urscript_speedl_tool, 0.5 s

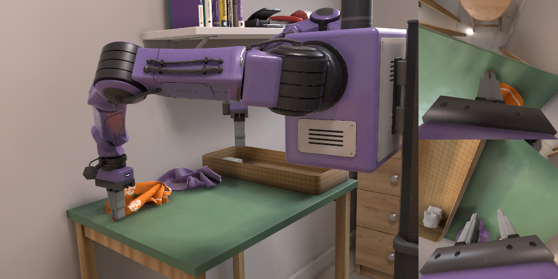R 77 249 1203, 0 100 -1, -6 -1 -100, 41. L -253 389 1036, 0 100 0, -82 0 58, 2. Base. Camera 1185, -1 20 98, 100 5 0

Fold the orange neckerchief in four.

speedl(in_tool([-0.013, 0.054, 0.016, 0.00, 0.00, -0.24]), a=5) # right
rq_move(143) # right
speedl(in_tool([0.051, -0.198, -0.056, -0.01, -0.01, -0.53]), a=5) # left
rq_move(255) # left
set_base([0.000, 0.000, 0.000])
